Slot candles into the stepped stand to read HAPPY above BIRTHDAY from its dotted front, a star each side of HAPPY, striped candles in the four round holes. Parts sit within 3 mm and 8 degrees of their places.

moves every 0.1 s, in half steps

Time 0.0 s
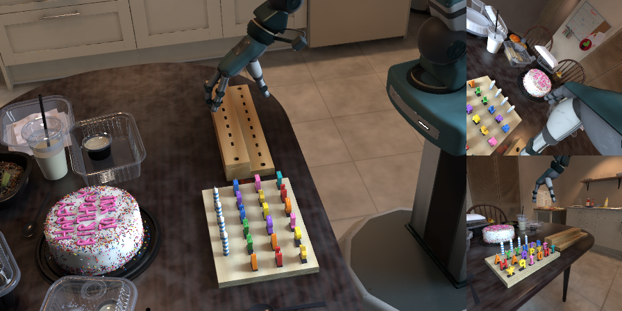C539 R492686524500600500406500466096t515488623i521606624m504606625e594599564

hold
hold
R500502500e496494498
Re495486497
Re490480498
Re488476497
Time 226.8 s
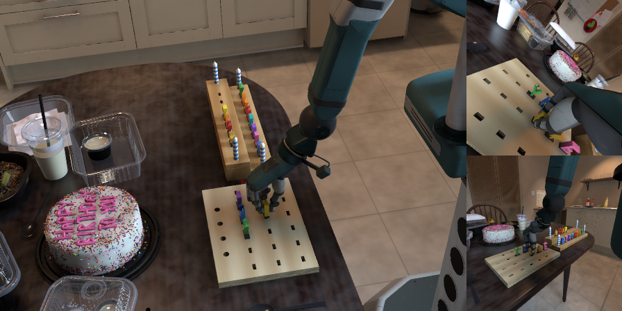C539 R504740498500600501401500485000t515536625i516558626m507544574e564605510

R496414500
R481402498501500498500
R465402495
R459416494502500496500
R463436494
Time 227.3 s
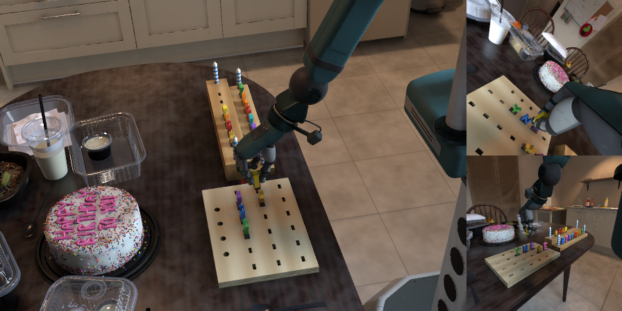C539 R498717497501600501401501484000t515536625i516558626m507544572e576592511

R478464496501500498500
hold
hold
hold
B502500500
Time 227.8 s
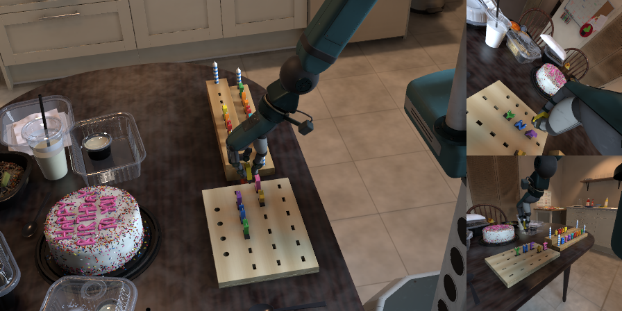C539 R495712496502600502401502484000t515536625i516558626m507544572e577591511

B509500500
B520500500
B531500500
B541500500
B549500501
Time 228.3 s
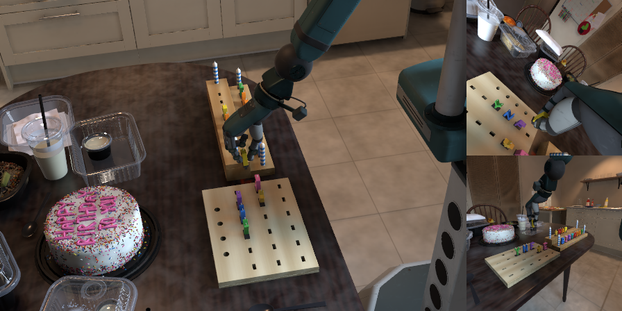C539 R493713510502600502401502484000t515536625i516558626m507544572e575591523

B556500501
B563500501
B568500501
B570500501
R500498500 B571500500
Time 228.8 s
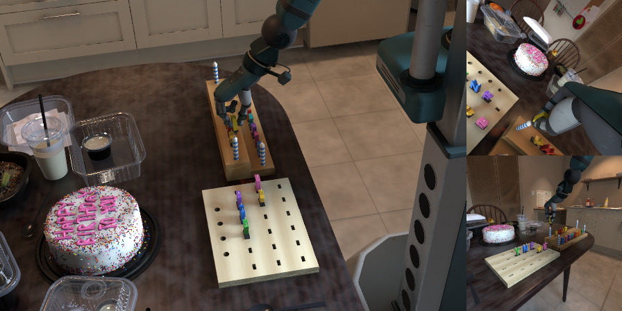C539 R487713544502600502401502484000t515536625i516558626m507544572e570591555

B571500500
B569500501
R500500500 B565500501
B559500500
B551500500
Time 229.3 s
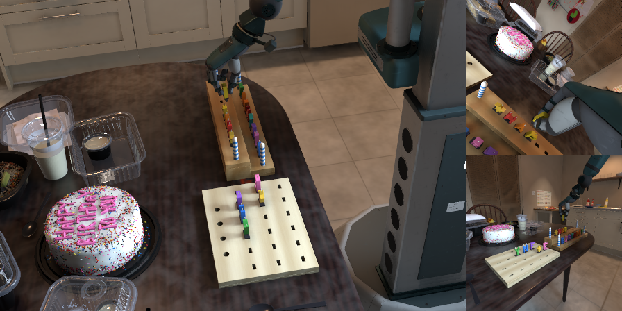C539 R482712576502600501401502484000t515536625i516558626m507544572e564591589

B543500500
B534500500
B524500500
B513500500
hold
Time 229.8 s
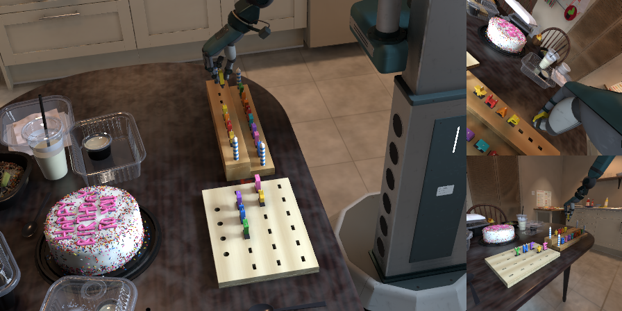C539 R479712590502600501401502484000t515536625i516558626m507544572e561591605

hold
hold
hold
R502528505499500506500
R503556508499500511500
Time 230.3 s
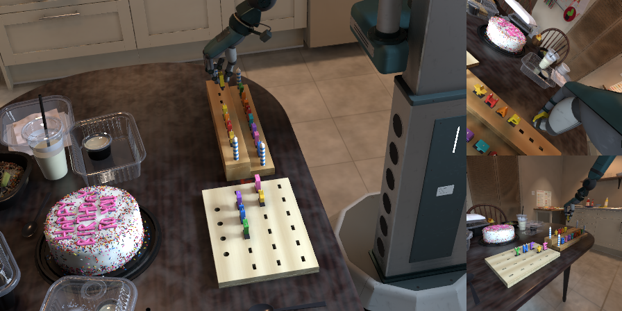C539 R479714590500600501401500484000t515536625i516558626m507544572e560592605

R500574509500500509500
R499568506
R502544501
R503518499
R502504501
